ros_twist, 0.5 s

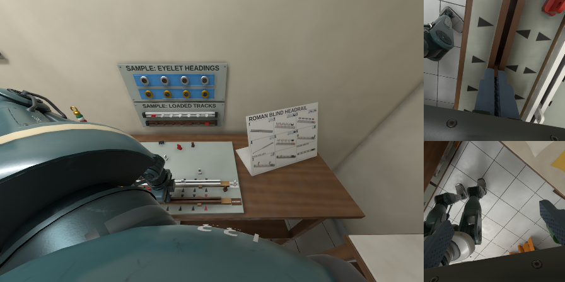R 267 -329 491, 0 0 -100, 0 -100 0, 110. L 177 356 65, 1 1 -100, 76 65 1, 3. Base. Head 40 43. Camera 93 53 617, 56 47 -68, 64 -77 0

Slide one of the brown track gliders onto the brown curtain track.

right_twist: {linear: {x: 0.000, y: 0.000, z: 0.000}, angular: {x: 0.00, y: 0.00, z: 0.00}}
right_gripper: {position: 0.110}
left_twist: {linear: {x: 0.000, y: 0.000, z: 0.000}, angular: {x: 0.00, y: 0.00, z: 0.00}}
left_gripper: {position: 0.014}
cmd_vel: {linear: {x: 0.000, y: 0.000}, angular: {z: 0.000}}
head: {pan: 0.00, tilt: 0.00}
